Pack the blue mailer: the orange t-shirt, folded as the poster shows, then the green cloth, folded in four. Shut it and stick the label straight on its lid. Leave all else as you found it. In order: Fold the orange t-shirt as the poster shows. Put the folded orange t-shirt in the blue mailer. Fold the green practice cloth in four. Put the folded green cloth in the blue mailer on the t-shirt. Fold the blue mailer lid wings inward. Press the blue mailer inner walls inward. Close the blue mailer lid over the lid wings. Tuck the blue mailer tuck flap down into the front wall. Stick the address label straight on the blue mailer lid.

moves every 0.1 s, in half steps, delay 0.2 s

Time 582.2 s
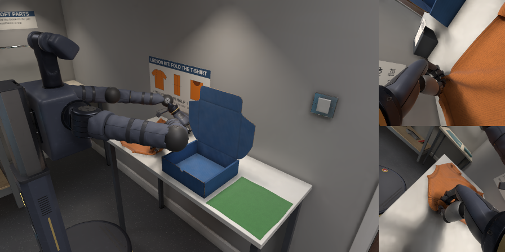C527 R459682537494600506426492567000t516545619i520560624m504558624r487557622l472559610e490612447 L498682590520595524426499567000t516453619i521441625m504444623r487445622l472443610e395623588

Rr500499500l501499500 Li500519493l500501500
Rt503520490i500482493m500492497r500498500l501498500 L498508507t503480490m500506498l500502500
Ri499482493 Li500520492m500507497r500501500
Lt503479489r500502500
Ri499481493m501492497r500499500 Li500521492m500508497l500501500
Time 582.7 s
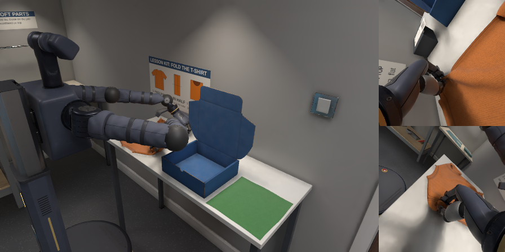C527 R459682538494600506426492567000t517546620i521560625m504558624r487555622l473557610e490612447 L497682590520595524426499567000t516453620i520441625m504444624r487447622l472445610e394623588

Rl500499500
R500508500t503521489r500499500 Ll500501500
Rt502522489m500491497 Lt501478488m501505498r500501500l500502500
Rr500499500 Lt501477488r500502500
Ri498481492m500491496l500499500
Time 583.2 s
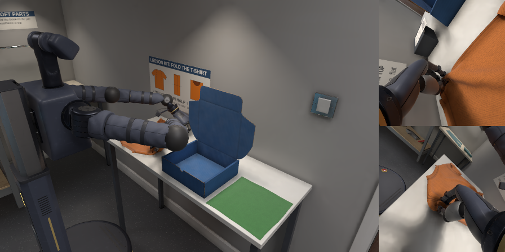C527 R459682538494600506426492567000t517545620i521559625m504557625r487554622l473556610e490612447 L497681590520595524425499567000t519453620i527444625m504449622r487449622l472447610e394623588

Rt502523488i498480492r500499500
Ri499480492 Li493519492m500505498
hold
Rr500499500 Ll500501500
Rm501491496l500499500 Lt501477488i490516493m501505498r500501500
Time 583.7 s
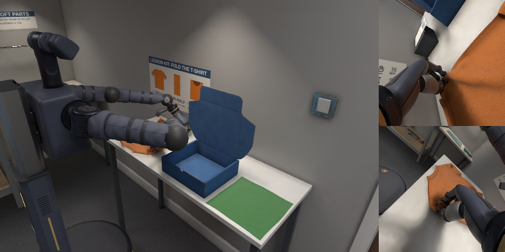C527 R458682538494600506426492567000t516546621i519560625m504557625r487553622l473555610e490612447 L497681590520595524425499567000t519452620i530446625m504450623r487450622l472448610e394623588

hold
Li491517493
Li495521490l500501500
Lt503479487i497523490
Lt503478487i501525489m501507497r500501500
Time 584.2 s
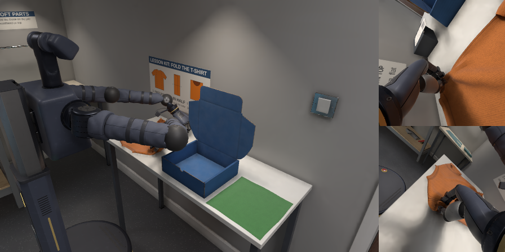C527 R458682538494600506426492567000t516546621i520559626m504557625r487552622l473554610e490612447 L497681590520595524425499567000t517450621i518441627m504449624r487451622l472449610e394623588

hold
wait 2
R500502500 L499510501499500501500
R500496500 L499506501
R499490501499500499500i500479492 L497502503497500500500
R497484503497500497500t503523488 L494498503
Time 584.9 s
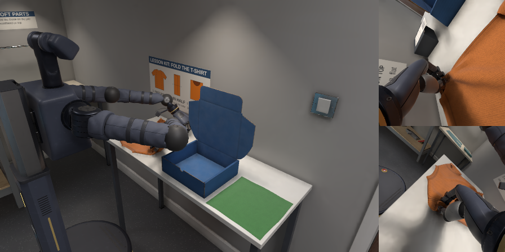C527 R458681538494600505426492567000t516546621i520559626m504557625r487552622l473554610e491612447 L497681591520595524425499567000t519450621i522441627m505449624r487452622l472450610e394623589

R494482505 L494494503497500500500
R493480507497500497500t502524487m500491496r500499500 L496490504496500498500
R493480507m500491496l500499500 L497488506496500498500t499484492i498522492m500504498
R491480508497500497500i497479491 L494488505494500497500t498492496i498517494m500502499
R487482509497500497500 L493490507493500495500t497495498i497516495m500501500
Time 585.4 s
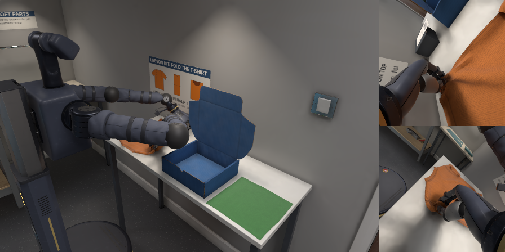C527 R457677539496600503426495567000t517546621i523559626m504556625r487552622l473554610e491610449 L496680591521596521425502567000t519450621i522441627m505449624r487452622l472450610e392623591

R484482512496500496500t502524487m501491496r500499500 L491490508493502495500l500501500
R481482517496500496500 L490490509490502495500
R476484521495500494500i492481492 L487492512489500494500t499493497
R473484524495498494500 L487494512489500494500
R472486526495500494500t502524487e503480545 L487492515489500494500
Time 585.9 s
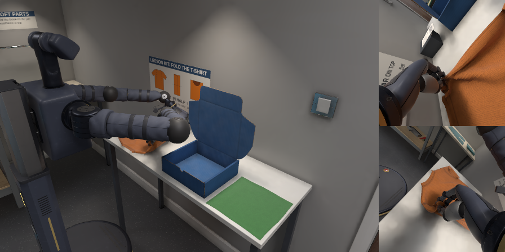C527 R453672543500600500426500567000t518546621i528557626m505555625r487551622l473553610e492606455 L494677593525596513426510567000t518451621i524441627m504451624r487452622l472451610e388625595

R473490524495500494500i499478490e501478543 L487496515489500494500
R475496523495500494500 L487500512489502494500r500501500
R478502520496500496500 L488500511489502494500
R479506519496500496500 L491502511489500494500
R479510516496500496500 L488506508490500495500
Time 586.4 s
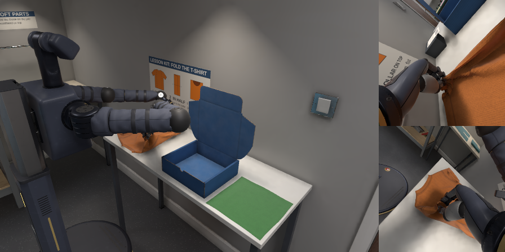C527 R446669549506600494426508566000t516546621i519560626m504555625r487551622l473553610e492602467 L491675596531595503428521566000t518451621i524441627m504451624r487453622l472451610e383628599

R481512515496500496500 L490506509490502495500
R484516515497500494500 L491508508490502495500
R487518512497500494500 L493510507490502495500
R488518511497500497500 L493508507492500497500
R487516509497500497500 L493508504493500498500
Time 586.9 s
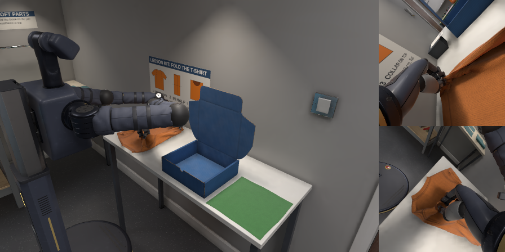C527 R441673553511599491426514566000t516546621i519560626m504555625r487551622l473553610e491602476 L488677599536593494430531564000t518451621i523441627m504451624r487453622l472451610e380632599

R488516508e493500525 L494508505494500497500
R490516507499500499500e496498517 L496508504494500497500
R496508504
hold
hold
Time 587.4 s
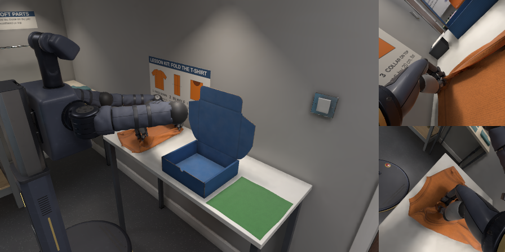C527 R439677556513599488426517565000t516546621i519560626m504555625r487551622l473553610e489602481 L487679600538592488431537562000t518451621i523441627m504451624r487453622l472451610e380635599

hold
hold
hold
R497500503 L499500501
R494502505 L496502504
R493504507501500501500 L493502507500500497500
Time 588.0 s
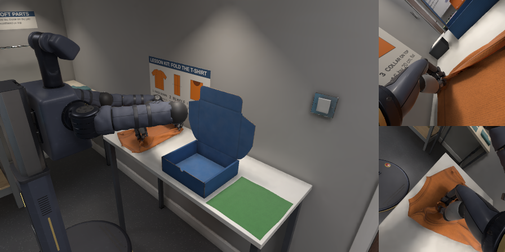C527 R438677556513599489426517565000t516546621i519560626m504555625r487551622l473553610e489603482 L487679600538592488431537562000t518451621i523441627m504451624r487453622l472451610e380635599

R491504508503500503500 L491502508
R490502509504500504500 L491504508497500497500
R488502511 L491504508
R488504508503502503500 L491504508499500499500
R490504509503502503500 L493502507
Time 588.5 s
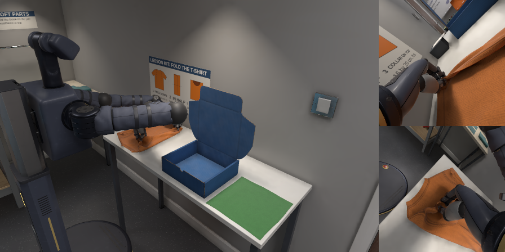C527 R436678558510599491426514566000t516546621i519560626m504555625r487551622l473553610e489604483 L485680602540591487431539562000t518451621i523441627m504451624r487453622l472451610e377636600

R491502508503500503500 L493502507499500499500
R493502507 L494502505
R496502504501500501500
hold
hold
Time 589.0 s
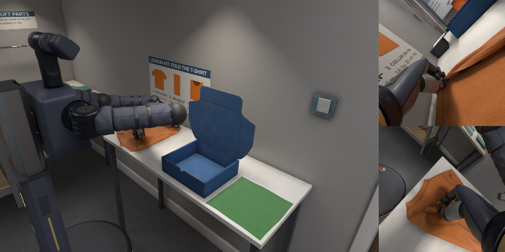C527 R434679560508599492426511566000t516546621i519560626m504555625r487551622l473553610e488606485 L483680603541590486432540561000t518451621i523441627m504451624r487453622l472451610e376637601

R500500500504500504500
R500500500508500509500t502516492i501483493m500495497r500502500l500502500 L499500501t498497499i497512496m500498500r500497500l500498500
R499498501509500510500t500498500i502495497m500503499r500507500l499508500 L497498503t497509502i497503498m500492501r500493500l500491500
R496498504511500512500t499489503i502500499m500505501r500510500l500507500 L496498504503500503500t497512503i498502498r500494499
R491498508512500513500t498480504i500506499m500511501r500514500l500509500 L493498507505500506500t497519503i499494498m500486501r500490500l500489500
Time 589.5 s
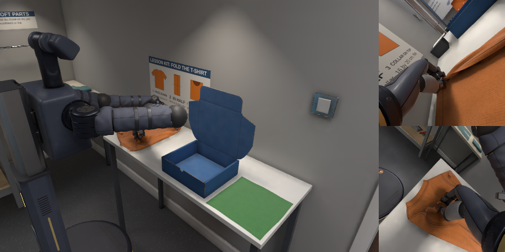C527 R433679561503600497426504567000t517546621i521560626m504556624r487553622l472555610e489608481 L483680603541590486432540561000t518452621i522440627m504450624r487450621l472448610e375637601

R490498509512500513500t498480503i500508500m500511501r500508499l500509500 L491496511508500509500t497517502i500494499m500489501r501492500l500494499
R488498511512500513500t499488501m500506500r500506500l500507500 L489496512509500510500t499509501m500494501r500491501l500494500
R485498513513500515500t500498500i500502500l500505500 L488496511509500510500t500502500i500499500m500499500r500494500l500495500e496478514
R485500513512500513500 L487496512509500510500
R484498515512500513500i500499500e497520497 L485496516508500509500i500501500
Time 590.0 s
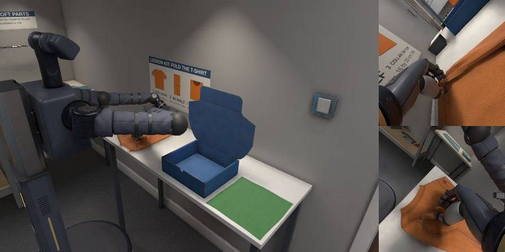C527 R430678564489599509426486566027t515525624i521567625m504567625r487566622l472567610e490615477 L480680606533594493429530564021t515472625i521436625m504436626r487438622l472436609e374633604

R484498515511500512500 L484494515508502509500t500499500
R484496515509500510500t500501500 L484490512507500507500t500501500i500498500m500498500r500498500l501498500
R485488513 L482482510505496506500i500498500
R487478512501502501500t500499500i500502500m500502500r500502500l500502500 L480476513505492506500t500503500i500496500m500497500r500496500l500496500
R491466511497504497500 L477464516504486504500t500503500
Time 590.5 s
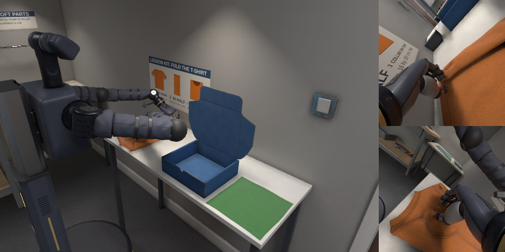C527 R425677568480596518428473564024t515527624i521566625m504566625r487566622l472568610e489620477 L475677610526596500427520565021t515471624i521435625m504435625r487435621l473433609e371629607

R498456510495508494500t500496500i500504500m500503500r500504500l500504500 L474456513501480501500t500504500i500496500m500496500r500496500l500496500
R507450507495512494500t500497500 L468452510500474500500
R513450505495512494500t500496500i500503500m500503500r500504500l500504500e504444504 L466452507500470500500t500504500i500497500m500496500r500497500l500497500e442462534
R517452504493512493500i500502500m500503500 L464456505499468501500i500498500r500497500e443458530
R520456504495512494500 L467460503497470500500l500498500e451462523
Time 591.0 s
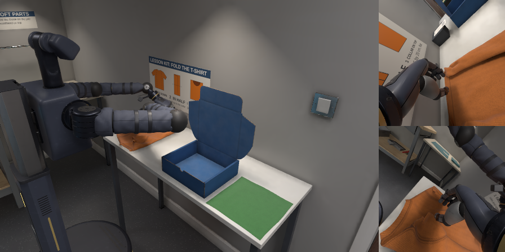C527 R426665571485598515433479571031t515524624i521570625m504570625r487571622l472573610e490608480 L467666614523597508414517548030t515476624i521430625m504430625r487430621l473428609e358621616

R513474502496508498500 L480476502499482499500
L494492500
hold
hold
R506498500500500497500 L488498508499502501500t500501500i500499500m500499500
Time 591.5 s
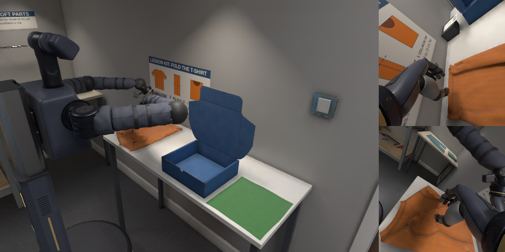C527 R429659571488599513437483575035t515522624i521571625m504572625r487572622l472574610e490602480 L463660615523597510408518535034t515477624i521429625m504429625r487428621l473426609e351616619

R513496502t500499500i500501500 L474496516r500499500l500499500
R517496504500502497500 L466494520499502501500i500499500
R518498505502502496500 L465494521500504503500t500502500i500498500m500499500r500499500l500498500
R521498508 L461496522498504504500
R524498511502500496500r500501500l500501500 L459496521497504503500m500498500r500499500
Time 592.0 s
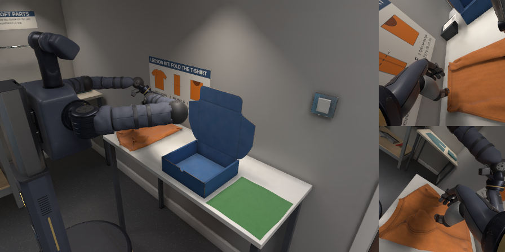C527 R432658572491599513437484576036t515522624i521572625m504572625r487572622l472574610e490602479 L456659619521597509409517537036t515478624i521428625m504428625r487427621l473425609e346616620

R525498513502502496500 L455496519497506503500l500499500
R525496515502502496500t500499500m500501500 L452494519t500502500i500499500m500498500r500498500l500498500
R526498517502502496500 L450496516497504503500
R529500520502502496500i500501500 L451496512497506503500i500498500m500498500r500498500l500498500
R530500524503500494500 L453498508498506504500t501501500m500499500e462492502
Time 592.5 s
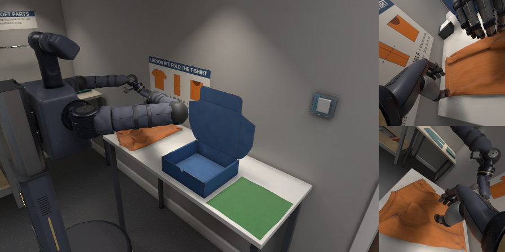C527 R439658576495599515437485577037t515521624i521572625m504573625r487573622l472575610e490602480 L443658624520598506410515541040t514481624i521426625m504425625r487425621l473423609e335617622

R530498527503500494500 L455498503498506504500t501502500i500498500m500499500r500498500l500499500
R530498530503502494500e495496518 L455498498497508503500
R531500534502502493500 L455500489496510504500t500501500
R536502543502500493500 L454502482497512506500
R539504551502498493500 L452502476498512504500
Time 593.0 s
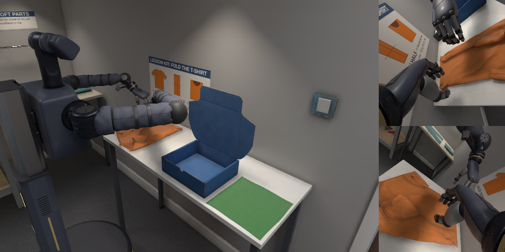C527 R448658584500599517437487577037t515521624i521573625m504573625r487573622l472575610e489603484 L430658624517599503413514547044t515483624i521424625m504424625r487423621l472422609e325616622

R541508557502500490500 L449506471498512504500
R538508563502500490500e481504550 L445508466498514507500
R536510564503498492500 L445508463498516507500e459492494
R534508564503500492500 L448508463498514504500
R524512556502500490500 L454510464498514504500
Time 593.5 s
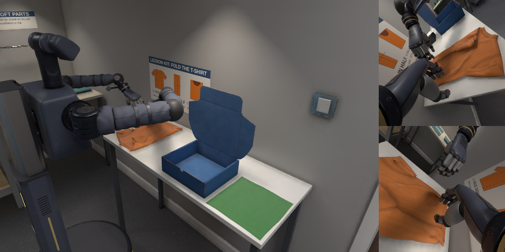C527 R459660601507598519435491576037t515521624i521573625m504573625r487573622l472575610e484606497 L415659615512599500419510558044t515483624i521424625m504424625r487423621l472422609e314616621

R516514550502498490500 L459510464497514506500
R509512543503498492500 L466510469497512506500
R502512536505498493500 L472512472498508504500
R496516531503498494500 L479516471500508503500
R493518531502498496500 L482518471500506503500
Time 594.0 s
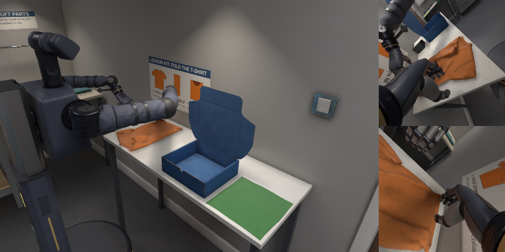C527 R464663614514597521434494575037t515521624i521573625m504573625r487573622l472575610e476610509 L405662606508600497426508566044t515483624i521424625m504424625r487423621l472422609e306615619

R491520532502498496500 L484520471499506501500
R489522532502496496500 L487522471499506501500
R486524529502496496500 L493524471499506501500
R486522526502498496500 L496522474500504503500
R486522526502498496500 L497524473500504503500
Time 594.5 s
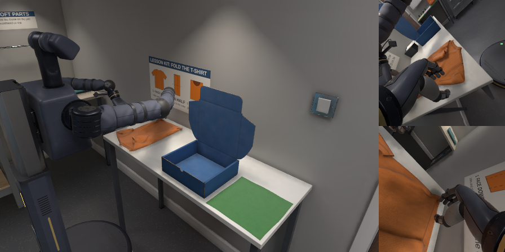C527 R461669623517596522431496573037t515521624i521573625m504573625r487573622l472575610e468614518 L401668598507600496430508571044t515483624i521424625m504424625r487423621l472422609e304617618

R485522525500498497500 L498524474499504501500
R483520523500498497500 L500522479500504500500e507502502
R483520520502498496500 L501520480500504500500
R485518516 L502516482499504501500
R487514512 L502516485
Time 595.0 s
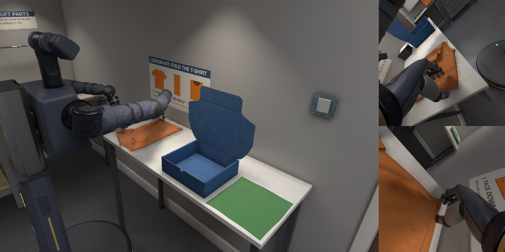C527 R456675629520595523430497571037t515521624i521573625m504573625r487573622l472575610e459618526 L400675591505600496433507573044t515483624i521424625m504424625r487423621l472422609e306619618

R493508507 L503510492501502501500
hold
R500500500
L500498500
hold
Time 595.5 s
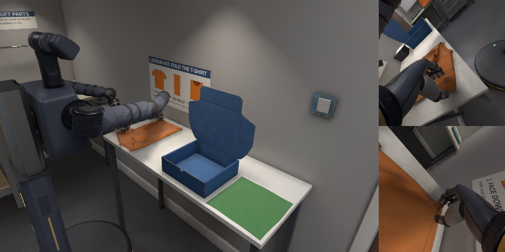C527 R455677631520595523430497571037t515521624i521573625m504573625r487573622l472575610e456619528 L401677589504600496434506575044t515483624i521424625m504424625r487423621l472422609e308620618

hold
R499506501 L500506500
R497514503 L500516500
R494520503 L499522501
R496522504 L499524501
R498518504 L500518500
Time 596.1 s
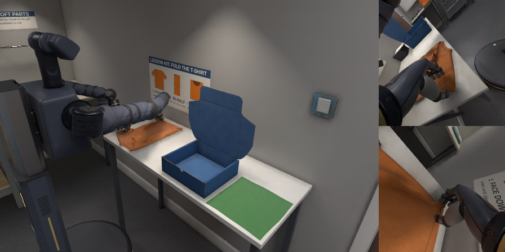C527 R454680632520595523430497571037t515521624i521573625m504573625r487573622l472575610e454621529 L401680590504600496434506575044t515483624i521424625m504424625r487423621l472422609e308621618

R499510501 L499510499
R499506499499498499500t501500500 L499508499
L500508500
R500508500
R500508500500500500500 L500506500
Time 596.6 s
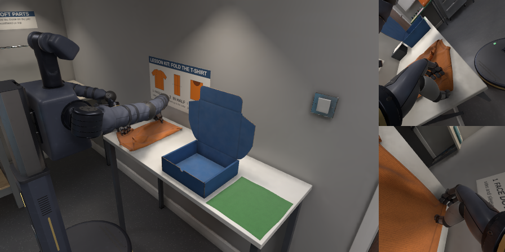C527 R454682632520595523429498571038t514520624i521573625m504573625r487573622l472575610e451622530 L401682589504600496434505575044t515483624i521424625m504424625r487423621l472422609e308622618

Rt502501500
hold
R501508499t502504500i500499500m500499500r500495500l500495500 L500504500t500496500i500502500m500501500r500506500l500506500
R503508497t502512498i500495499m500497499 L501504499t501486498i499507499m500503499
R504508496t503522494i500490498m500494498 L503506497t502475495i499513498m500507499
Rt504532489i500483496m500491497r500497500l501497500 L504506496t503466489i499518496m500510498r500504500l500503500
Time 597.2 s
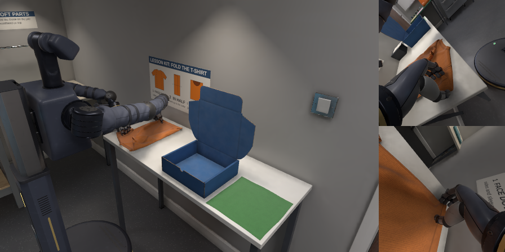C527 R453682632520595524429497571037t514521624i521572625m504573625r487571622l472573610e452622529 L401682589504600496434505575043t515482624i521425625m504424625r487426621l472425609e308622618

R504506496t503527489i500484496m500491498r500497500l501497500 L504502496t503473490i500516496m500510498r500505500l500504500
R506506495t502517493i500488497m500493499r500496500l500496500 L503502497t502484494i500512497m500509498r500507500l500506500
Rt501511496i500489498m500494500r500495500l500495500 L503504497i500511497m500507499r500507500l500507500
R506506495m500495500r500495500l500495500 L503504497t501493498r500506500l500506500
R506508495t502512495i499486496m500494499r500495500l500495500 L503504497t501489495i499513496m500506499r500504500l500505500
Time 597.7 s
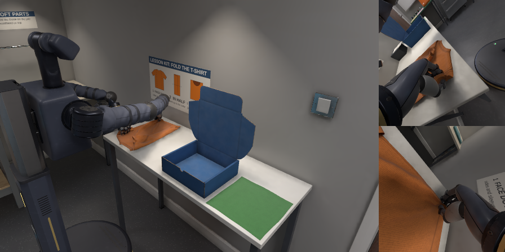C527 R454682632520595524429497571000t517548617i521562623m504562623r487565622l472567610e453622529 L401682589504600496434506575002t517454618i521438623m504436623r487434621l472432609e309623618

R506510495t501511496r500495500l500496500 L503506497t501489496i499512497r500503500
R509510495t501514494i499485495m500494498l500496500 L503506497t502485493i499515495m500507498r500502500l500502500
R509510495i500484495r500497500 L503506497t502484493i500516495r500502500l500502500
R509510495t502515492i500482494m501493498 L503506497t502483492m501507498r500502500l500502500
R509510495t502516492m501493498r500498500l500498500 L504506496i500517494m501507498r500502500l500502500
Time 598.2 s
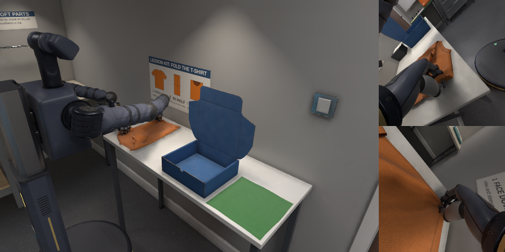C527 R454682631520595524429497571000t517548619i520562625m504559624r487558622l472560610e454622528 L402682588504600496434506575001t516455619i520439624m504439624r487440621l472438609e309623618

R509512495t502517491i499481493 Lt502482491m501508497r500502500l500502500
R509512495m500493497r500498499 L503506497t502481491i499518494m500509497r500502500
R509512495t502517491i499480493m500493497l500498500 Ll500502500
Lt502480491i498518493r500502500
Rt502518491m501493497r500499500 L501508499t502479490i498519493m500509496l500502500
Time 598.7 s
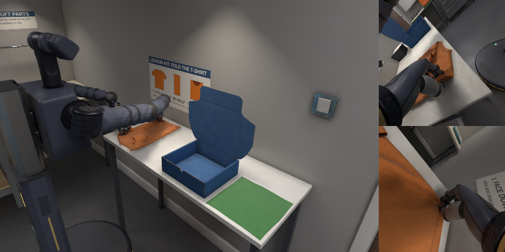C527 R455682630520595524429497571000t517549619i520562625m504557624r487555622l472558610e455622527 L403682587504600496434506575000t517455620i522439625m504440625r487443622l472441609e310623618

Ri500479492m501493497 Lr500502500
Rr500499500 Lm501510496
Rt503519490i500478492m501492497r500499500l500499500 Lt502479489i498520492r500502500
Lt502478489l500501500
Rr500499500
Rt502520489i499477491m500491496r500499500l500499500 Lm500510496
hold
Rr500499500
Li498521492
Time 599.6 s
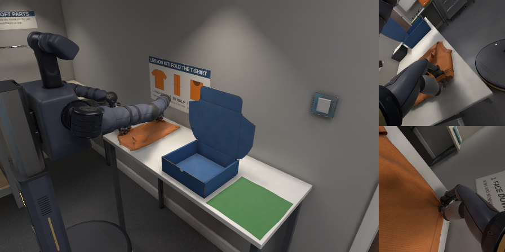C527 R455682630520595524429497570000t516549620i519562626m504556625r487553621l472555610e455622527 L403682587505600496434506575000t517455620i522439626m504440625r487446622l472444609e310623618

R507512499 Lr500501500
hold
Lt502477488m501511495l501501500
hold
Lr501501499
R507510499 L500504500
R507506499 L500498500
R507502499499500501500 L503490500r500501500
R507496499500500503500 L504482499501500501500
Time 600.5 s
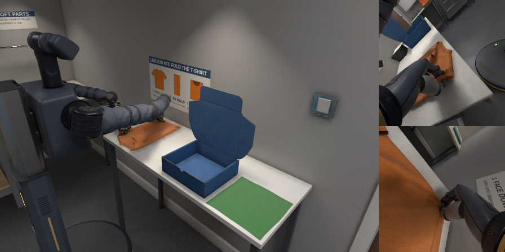C527 R455682630520595524429497570000t515549620i517562626m503556624r487552621l472554610e456622527 L403682587504600496434506575000t518455621i523439626m505441625r488446621l473445609e310623618

R504492499 L504478496
R501488499501500501500t503516492i503480493m502494497 L506478495501498501500
R501488499503500503500t502508496i503485495m501496498 L506478495
R501488499503502503500t501504499i502487496m501497499 L507478493501500501500
R501490499501500504500l500499500 L510478491
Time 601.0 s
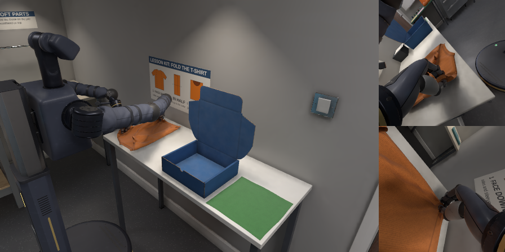C527 R456680630517595525429495570000t518548620i521561626m504555624r487552621l472554610e457622526 L404676586503600497433505574000t518455621i523439626m505441625r488447622l473445609e311621619

R503492497503500506500 L510480491501500501500
R504492496504500507500 L512482489503500503500
R506492495505500509500 L516482485504500504500
R506494495505498512500 L521482481505500506500
R507494493505498512500 L522484480505500506500
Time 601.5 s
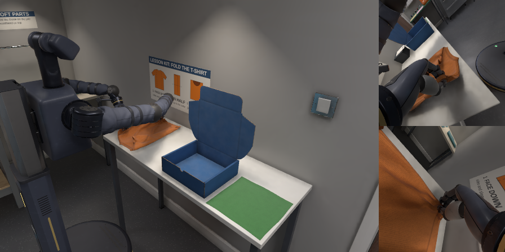C527 R457677629512595528430488570000t517547621i521561626m504555624r487552621l472553610e460622524 L408671583501600499433501574000t518455621i523439626m505441625r488447622l473445609e317620620

R509496492507500510500 L524486479506500503500
R509498492505500512500 L524490479506500503500
R509498492504500510500 L522494480504500504500
R507500493504500510500 L521498481503500503500e532490503
R507502493507498510500 L519502483504500502500e531492502
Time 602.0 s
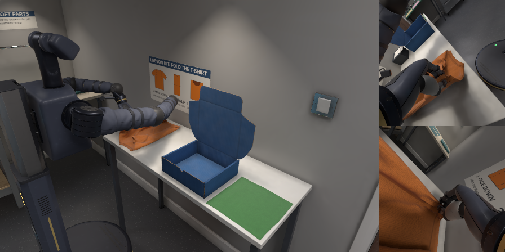C527 R459676627501595532431478569000t517547621i522561626m504555624r487552621l472553610e462625521 L414667578496600504433495574000t518455621i523439626m505441625r488447622l473445609e327619622

R507504493507498510500 L518506484506500503500
R507506493504498510500 L518510484
R507506493502498509500 L516512485503500503500
R506508495502500509500 L515514487503500503500
R506508495504500507500 L513514488504500502500
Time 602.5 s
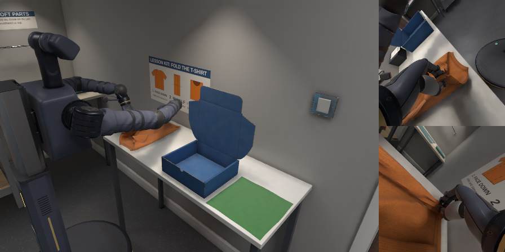C527 R461677626492593536433468567000t517547621i522560626m504555624r487552621l472553610e462629520 L419669573493600507433490574000t518455621i523439626m505441625r488447622l473445609e336618621

R506506495504498507500 L512516486503500503500r500501500
R506506495503500506500 L512516489503500503500
R503508494503500506500 L509514492
R504508496503498506500 L507514493501500501500
L506510495
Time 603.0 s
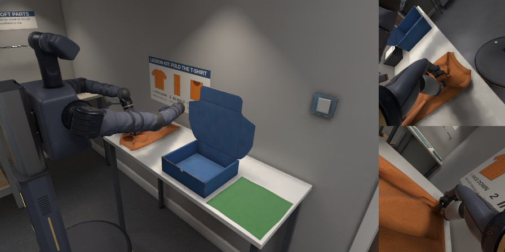C527 R462679624486591539435462565000t517547621i522560626m504555624r487552621l472553610e462631519 L422673570491599509433487573000t518455621i523439626m505441625r488447622l473445609e342620621

hold
hold
hold
R501504499499502499500 L501506499500500497500
R500508500 L501512499499500496500
R500508500497500497500 L501512499496500496500
